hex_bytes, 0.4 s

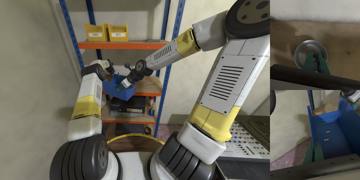R -113 330 548, -62 70 37, 48 -3 88, 3. L -212 449 977, 19 82 54, 95 0 -33, 14. Camera 476, 0 53 85, 100 0 0

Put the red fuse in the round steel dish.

800800800800800800FF07EC8D453182487C819C8E
